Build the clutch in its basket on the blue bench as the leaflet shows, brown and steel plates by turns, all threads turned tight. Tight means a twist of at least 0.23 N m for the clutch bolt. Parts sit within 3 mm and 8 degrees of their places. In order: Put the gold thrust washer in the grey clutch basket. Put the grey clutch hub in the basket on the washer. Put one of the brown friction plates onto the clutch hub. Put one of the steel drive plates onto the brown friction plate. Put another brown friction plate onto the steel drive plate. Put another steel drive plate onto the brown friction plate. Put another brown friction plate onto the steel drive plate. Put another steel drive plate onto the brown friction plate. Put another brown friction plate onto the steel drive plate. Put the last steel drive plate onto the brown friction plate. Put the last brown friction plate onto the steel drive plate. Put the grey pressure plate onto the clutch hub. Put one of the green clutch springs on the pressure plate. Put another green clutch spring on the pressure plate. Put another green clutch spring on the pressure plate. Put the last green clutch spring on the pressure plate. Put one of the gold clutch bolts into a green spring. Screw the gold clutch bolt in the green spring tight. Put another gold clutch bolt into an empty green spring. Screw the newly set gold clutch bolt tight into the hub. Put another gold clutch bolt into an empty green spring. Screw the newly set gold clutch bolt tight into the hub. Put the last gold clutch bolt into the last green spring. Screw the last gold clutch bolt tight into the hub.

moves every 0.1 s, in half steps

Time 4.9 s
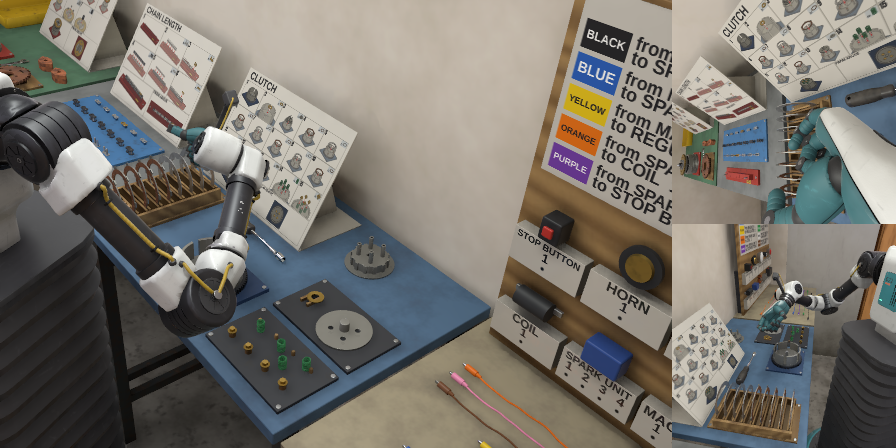C534 R433677587421504561549563560029t516517607i516577608m506543575r490540566l479539560e457693471

R525448494500530590500
R537452495500530590500
R545454496499530587500
R554460497496530588500
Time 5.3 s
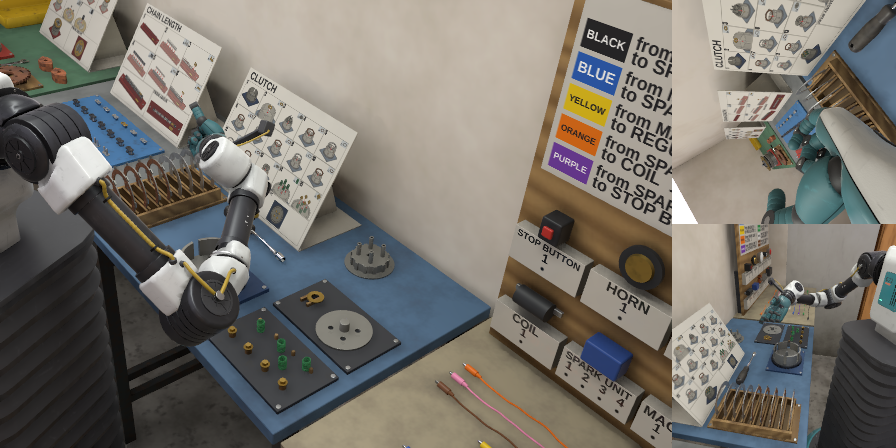C534 R443666586449461576512585552029t516516607i516577608m506543575r490540566l478539560e459688463

R559466497498528589500
R566474497499530587500
R574480495499530587500
R577490494499530587500
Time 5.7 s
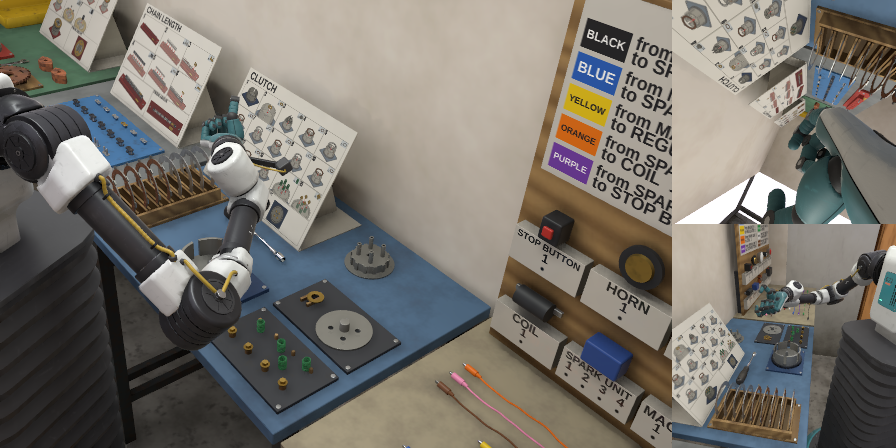C534 R460660585498444583469579552029t516516607i516577608m506543575r490540566l478539560e461684457

R581498492500530590500
R583506489501532588500
R581514488501532584500
R576522484503532580500
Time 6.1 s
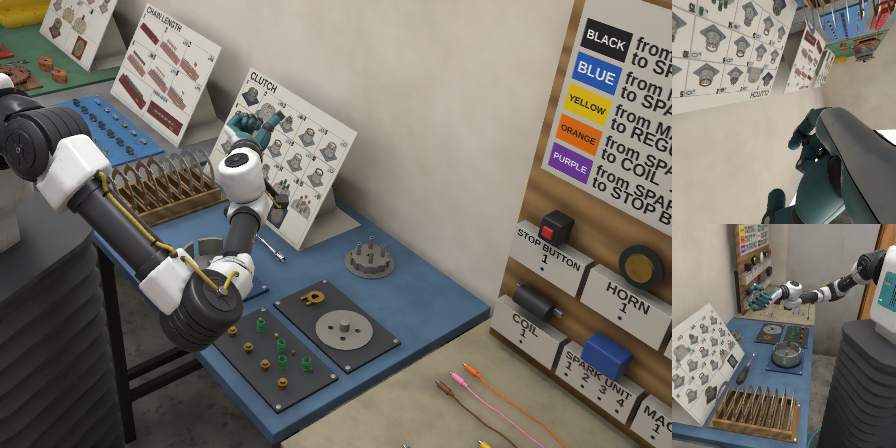C534 R480663582548460578440549563029t516516607i516577608m506543575r490540566l478539560e462680453

R569526485505530574500
R557528484504528564500
R546524487503524554500
R531518492503518540500
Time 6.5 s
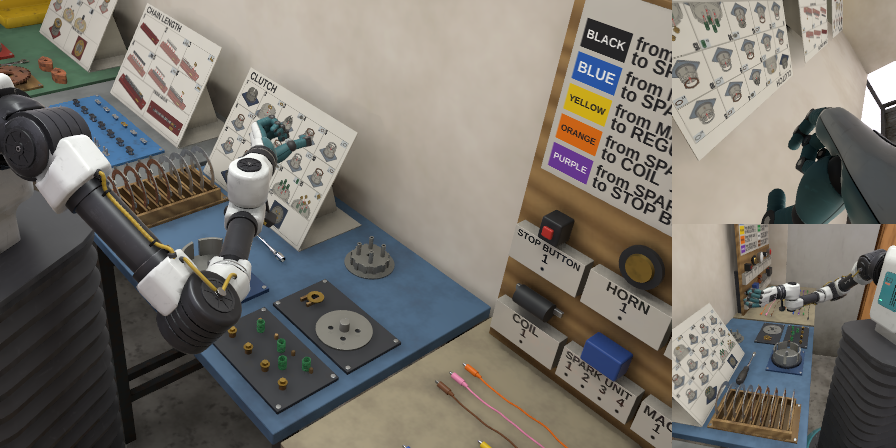C534 R493670577574486566437519575029t516516607i516577608m506543575r490540566l478539560e461679451

R522514495503514528500e507490497
R515512495502512523500e519470493
R515512495502510520500e519470493
R520516491503512525500e508488498
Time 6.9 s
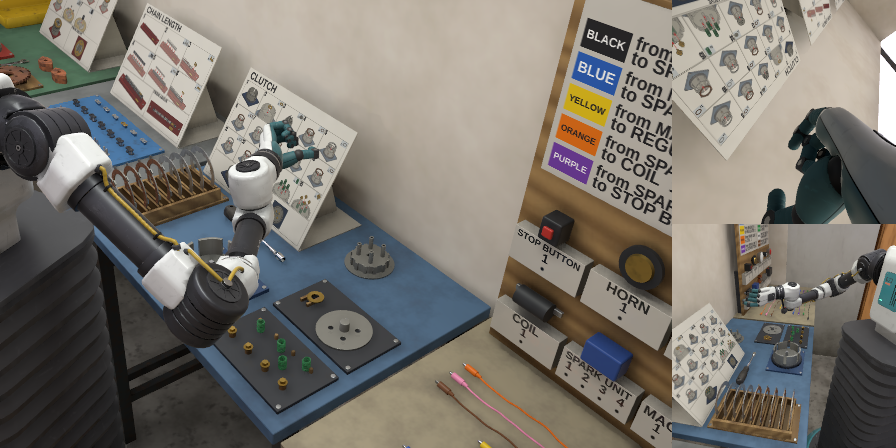C534 R498674575581498559441507581029t516516607i516577608m506543575r490540566l478539560e464675450

R530526486505520541500e492508497
R538540477507530556500
R544554469509538567500
R545564462510542573500
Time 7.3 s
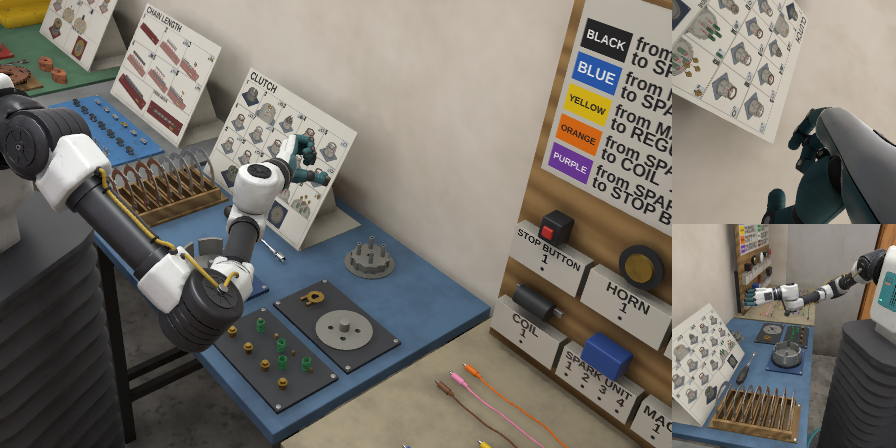C534 R507685568586532541464482591029t516516607i516577608m506543575r490540566l478539560e462676449

R541572457513548577500
R534574453513550577500
R524576451514554575500
R516576449512556571500
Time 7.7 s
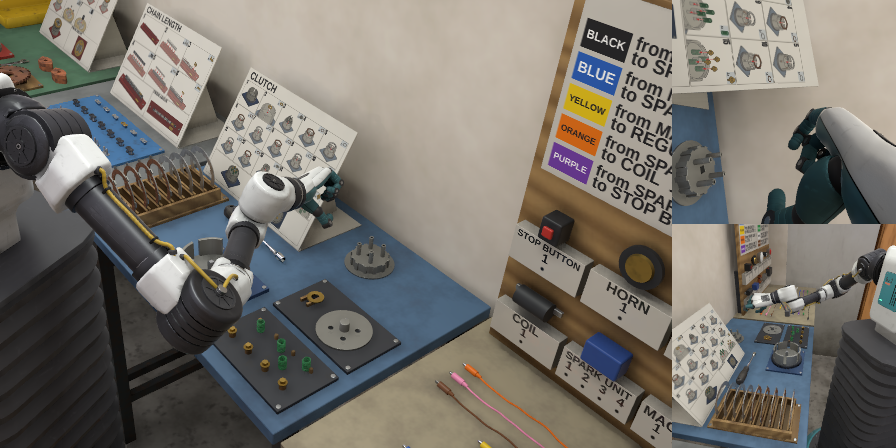C534 R513701559570569520507466594029t516516607i516577608m506543575r490540566l478539560e462676448

R504578448512558571500
R496576447510562570500
R487574446509564567500
R480568449506562561500
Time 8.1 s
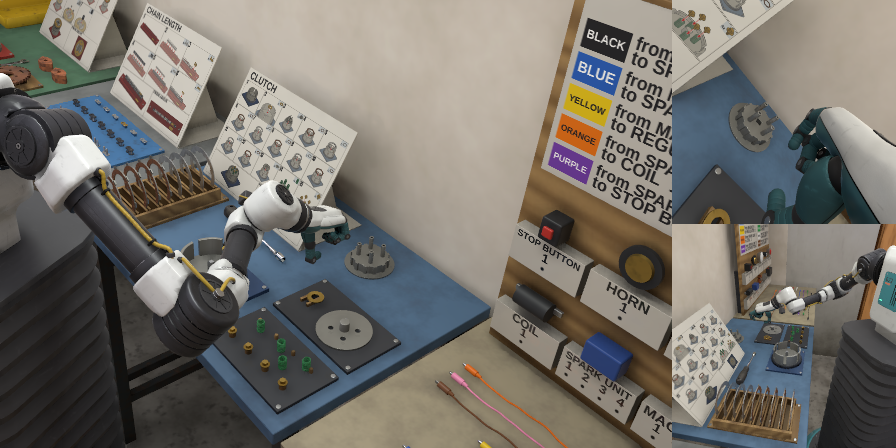C534 R511721545526597503567480572029t516516607i516577608m506543575r490540566l478539560e461677448

R476558456503554552500
R477542469501542539500
R483524482501526524500
R488510492499514513500
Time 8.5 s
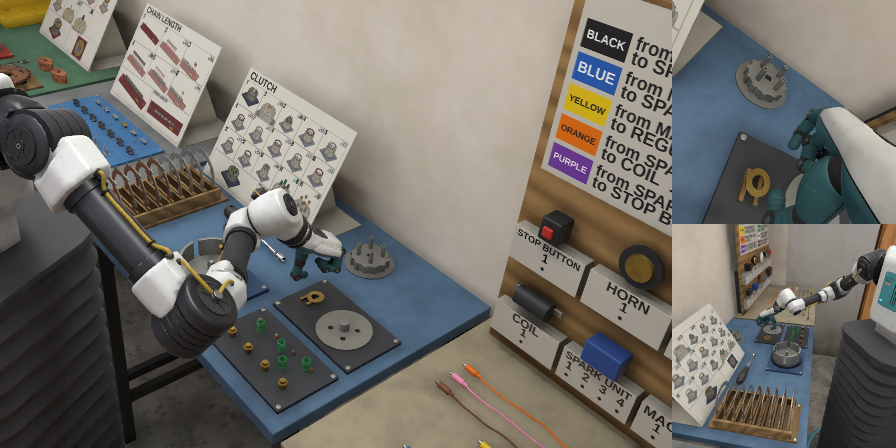C534 R506730538502600500586498551029t516516607i516577608m506543575r490540566l478539560e460678448

R494502498498506506500
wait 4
R498496503
hold
hold
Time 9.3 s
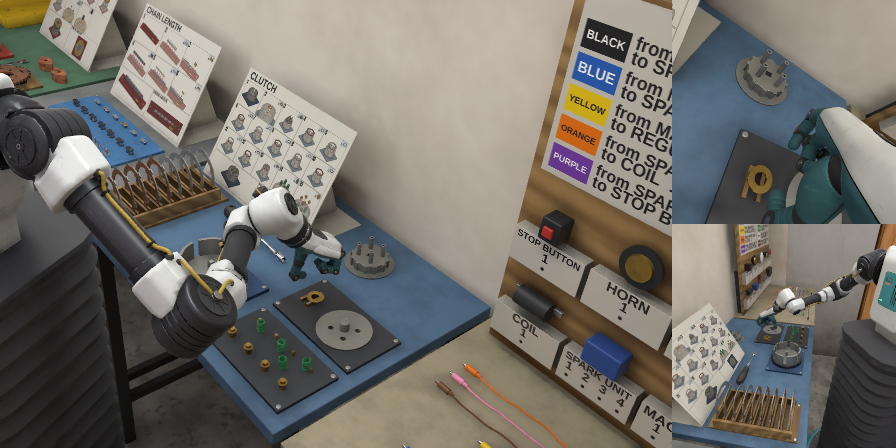C534 R506730538500600500587500549029t516516607i516577608m506543575r490540566l478539560e460679448

hold
R500512500
R501528498
R502540497
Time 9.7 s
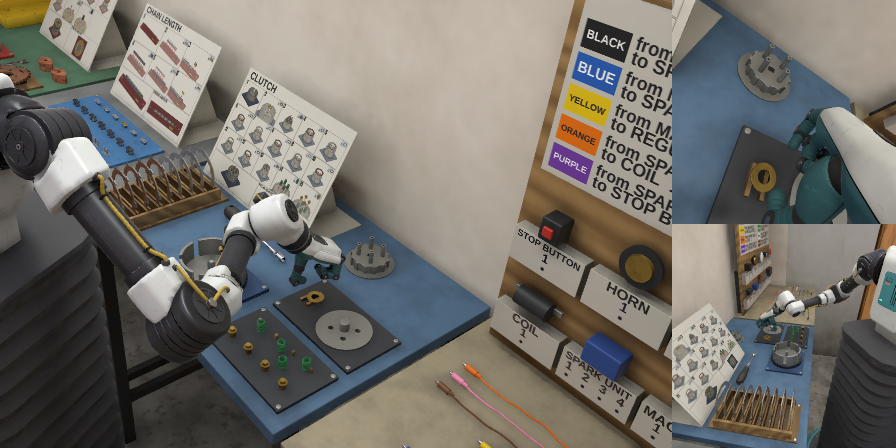C534 R506734538500600500587500549029t516516607i516577608m506543575r490540566l478539560e458682449

R502548497
R501546498
R497540501
R499526502
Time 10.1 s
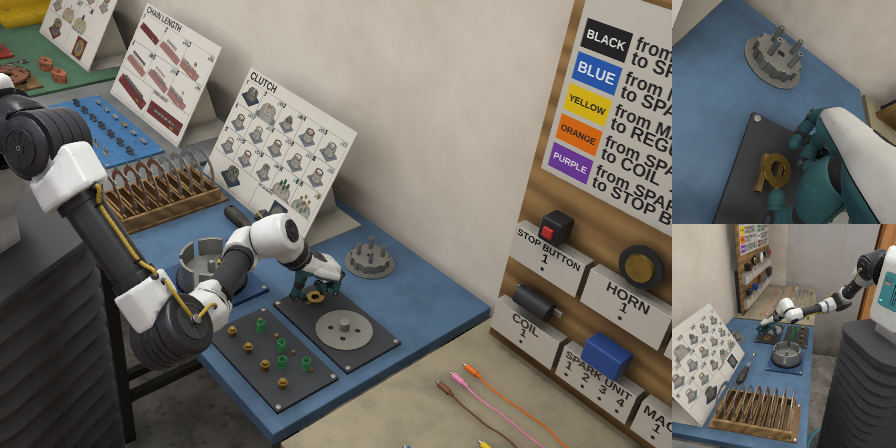C534 R506744537499600500587501549029t516516607i516577608m506543575r490540566l478539560e451690452

R498516503
R499506502
hold
hold
Rt500506499i500495500
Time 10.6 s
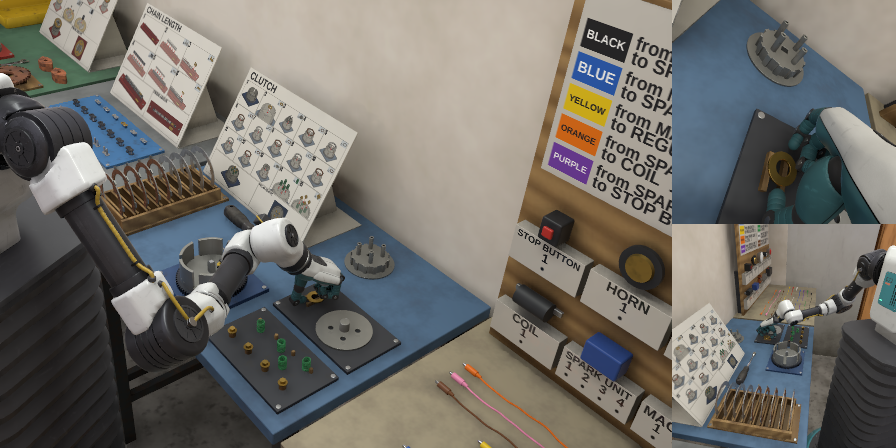C534 R507745537500600500587500549029t516516607i516577608m506543575r490540566l478539560e449693453

hold
Ri500495500
Ri501495500
Ri501495500
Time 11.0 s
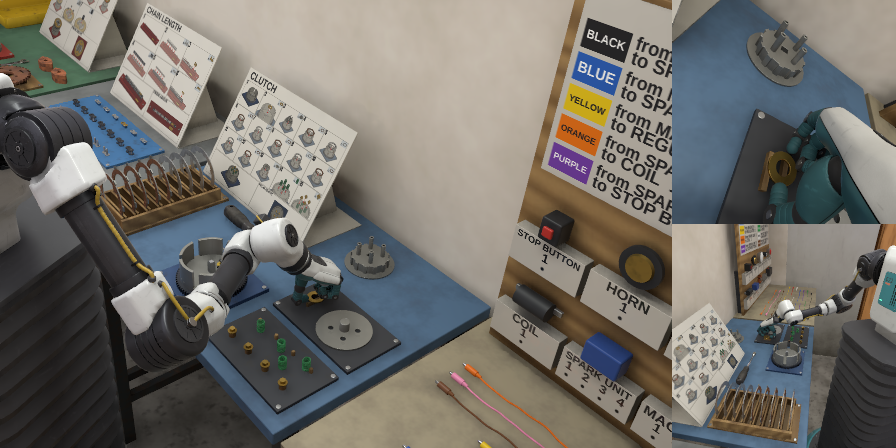C534 R506745537500600500587500549020t516522606i517571608m506543575r490540566l478539560e449693453

Rt501501500i501495500
Rt500496500i500495500
Ri500495500
Rt500504500i500497499m500500499r500500499
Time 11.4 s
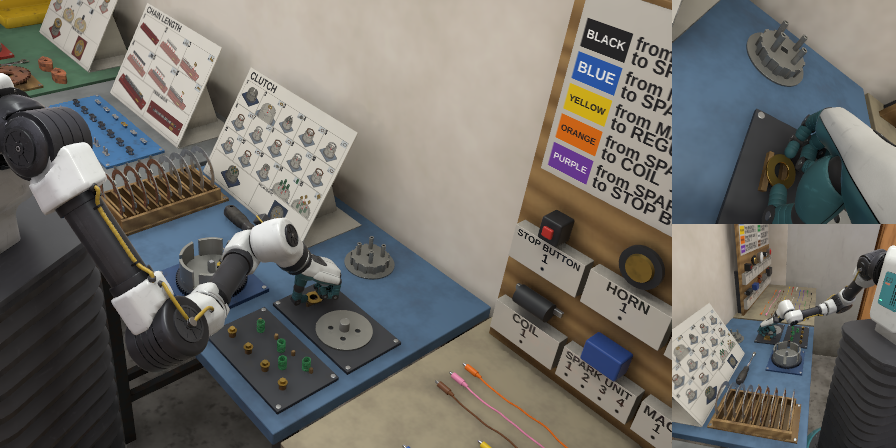C534 R506745537500600500587500549020t517520606i517565608m506543574r490540566l478539560e449692453

Rt501511498i501495497m500500497r500500497l501500497
Rt501513497i501493496
Ri502490495m500500497r500500497
Rt500511496i502487494m500500497r500500497l501500498
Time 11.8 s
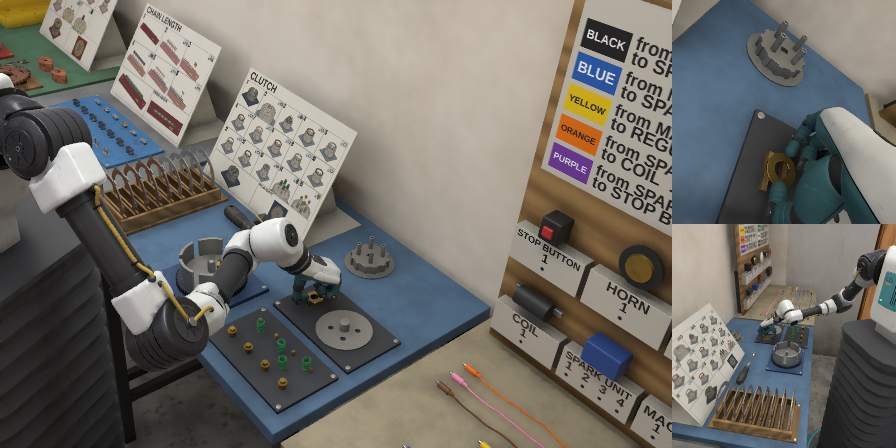C534 R506745537500600500587500549017t517523607i517567608m506543571r490540563l479539557e449692453

Rm500500497r500500497l500500498
Ri502488495m500500497r500500497l500500498
Rm500500497r500500497l500500498
hold
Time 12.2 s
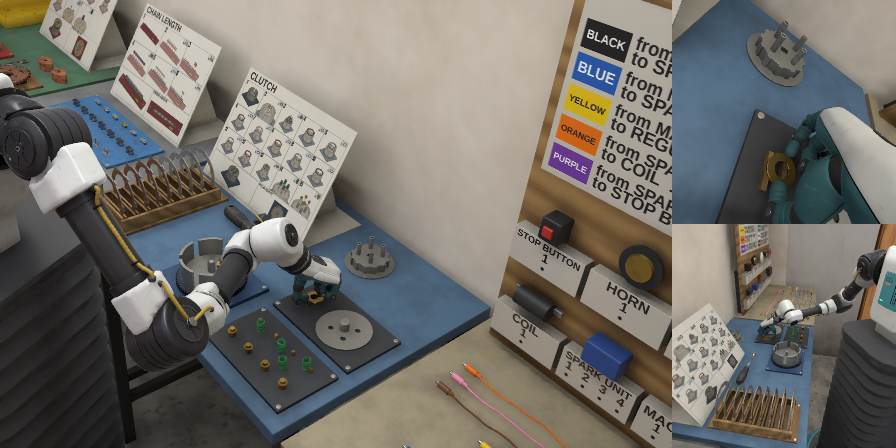C534 R506745537500600500587500549017t517524607i517567608m506543567r491540559l479539554e449692453

R499498502i502487494m500500497r500501498l500501498
R499492502
R499484502
R499476502m500501498r499501499l500501499
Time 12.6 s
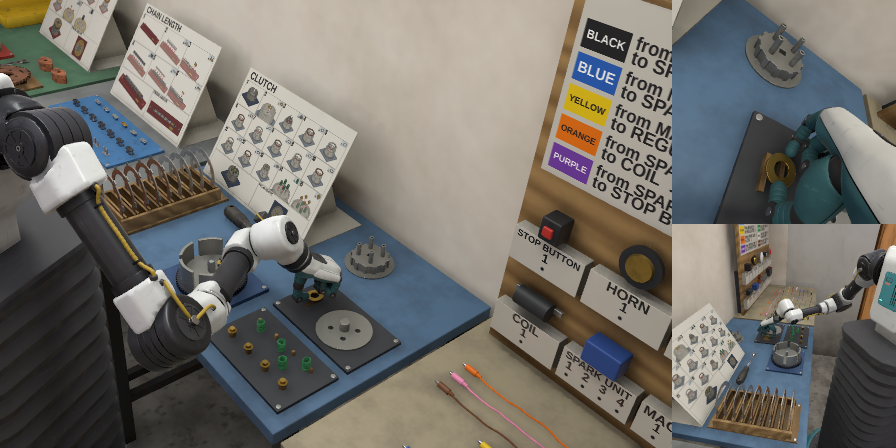C534 R506743537500600500587500549017t517524607i517567608m506543564r491541558l479540552e450691452

R498468503
R493450507500494500500
R484438511500486500500m500501499r500501499l500501499
R465446521500468500500
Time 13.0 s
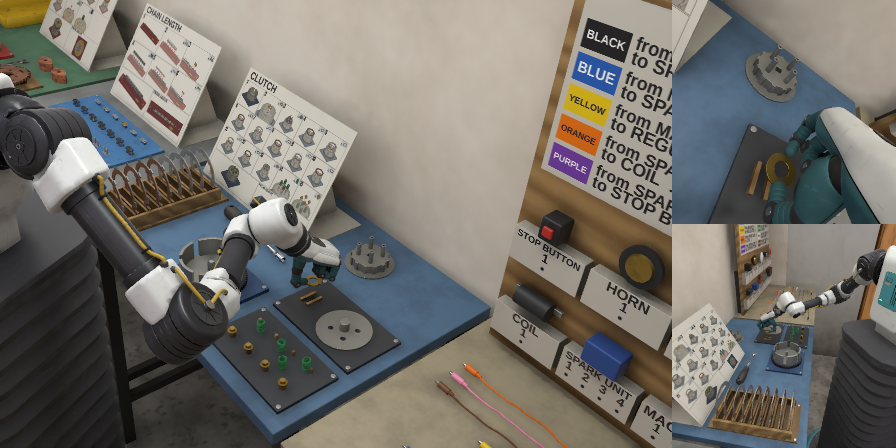C534 R504733539500600500583500556018t517524607i517567608m506545563r490542557l478542551e457683449

R449466532500452500500
R442476539500444500500t499511495r500502499
R439478540500442500500
R440478538500444500500
